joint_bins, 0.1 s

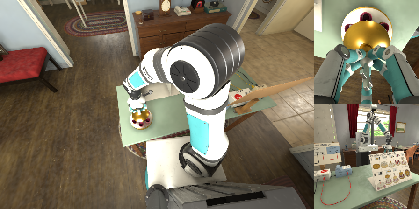R joints -37 16 124 0 39 -115, 401 255 163, 0 0 -100, -88 47 0, 18, tips 0 -16 145, 15 -4 145, 10 14 145, -10 14 145, -16 -6 145. Torso joints 685. Base. Camera 10 180 837, 52 -6 -85, -12 -99 0

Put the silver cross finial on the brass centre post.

128 129 128 128 127 128 5 128 128 128 128 128 128 128 128 128 128 128 128 128 128 128 128 128 128 128
